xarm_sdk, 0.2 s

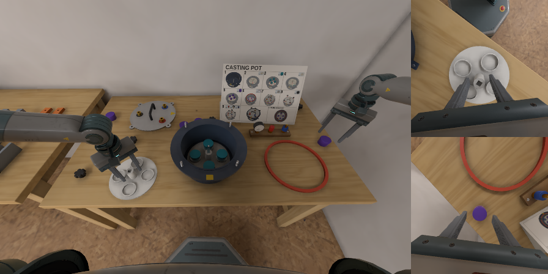R 622 -581 68, 0 0 -100, 71 70 0, 76. L 420 317 34, 0 0 -100, -71 71 0, 58. Base. Camera 133 2 603, 65 2 -76, 2 -100 0
right.set_servo_cartesian([622.4, -580.7, 68.1, 179.9, 0.2, 134.7])
right.set_gripper_position(502)
left.set_servo_cartesian([419.7, 317.3, 34.5, 179.9, -0.2, -135.0])
left.set_gripper_position(387)
base.move(0.0, 0.0, 0.0)

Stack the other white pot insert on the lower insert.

right.set_servo_cartesian([622.5, -580.8, 68.2, 179.9, 0.2, 134.7])
left.set_servo_cartesian([419.4, 316.8, 34.6, 180.0, -0.1, -135.5])
left.set_gripper_position(122)
base.move(0.2, 0.0, 0.0)
